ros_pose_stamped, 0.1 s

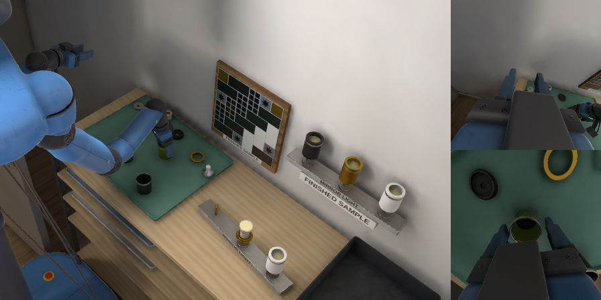R 595 -69 50, 14 -4 -99, -27 -96 0, 78. L 518 273 360, 94 12 -32, 12 -99 0, 42. Base. Camera -368 -1126 1573, 54 42 -73, 68 -73 8
right_pose: {position: {x: 0.5952, y: -0.0692, z: 0.0504}, orientation: {x: 0.988, y: -0.135, z: 0.074, w: 0.009}}
right_gripper: {position: 0.0781}
left_pose: {position: {x: 0.5178, y: 0.2727, z: 0.3602}, orientation: {x: -0.809, y: -0.050, z: -0.584, w: 0.035}}
left_gripper: {position: 0.0416}
base: {forward: 0.0000, left: 0.0000, turn_left: 0.000}

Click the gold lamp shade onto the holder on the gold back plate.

right_pose: {position: {x: 0.5953, y: -0.0692, z: 0.0505}, orientation: {x: 0.988, y: -0.135, z: 0.074, w: 0.009}}
right_gripper: {position: 0.0441}
left_pose: {position: {x: 0.5178, y: 0.2727, z: 0.3603}, orientation: {x: -0.810, y: -0.050, z: -0.584, w: 0.035}}
